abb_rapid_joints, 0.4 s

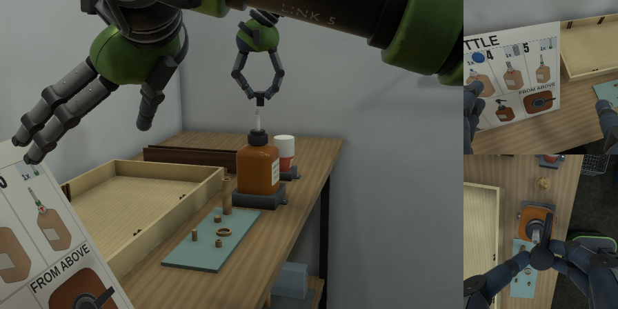R joints 32 13 92 25 -76 139, 539 -455 1031, -3 -1 -100, -99 -16 3, 20, tips 0 -19 144, 12 16 146, -12 18 146. L joints 6 4 103 52 -91 54, 593 144 1076, 62 -23 -75, -38 -93 -3, 126, tips 0 75 145, 12 -74 147, -12 -74 147. Torso joints 816. Base. Camera 313 616 1188, 25 -93 -26, -97 -26 -3
T_ROB_R: MoveAbsJ [31.8,13.1,92.4,24.8,-75.8,139.3], vmax, fine, tool0;
T_ROB_R: g_MoveTo 19.6;
T_ROB_R: Set_thumb [0.0,-19.4,144.3];
T_ROB_R: Set_index [11.5,16.5,146.3];
T_ROB_R: Set_middle [-11.5,18.1,146.2];
T_ROB_L: MoveAbsJ [5.8,3.5,102.6,52.4,-90.8,54.1], vmax, fine, tool0;
T_ROB_L: g_MoveTo 126.1;
T_ROB_L: Set_thumb [0.0,75.2,145.4];
T_ROB_L: Set_index [11.5,-74.1,146.5];
T_ROB_L: Set_middle [-11.5,-74.1,146.5];
Set_torso [816.2];
Set_base [0.0,0.0,0.0];

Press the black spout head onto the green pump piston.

T_ROB_R: MoveAbsJ [31.7,15.2,87.4,24.3,-73.8,139.9], vmax, fine, tool0;
T_ROB_R: g_MoveTo 4.8;
T_ROB_R: Set_thumb [0.0,3.8,134.5];
T_ROB_R: Set_index [11.5,-3.0,138.4];
T_ROB_R: Set_middle [-11.5,-2.5,137.6];
T_ROB_L: MoveAbsJ [5.8,3.5,102.7,52.4,-90.8,54.1], vmax, fine, tool0;
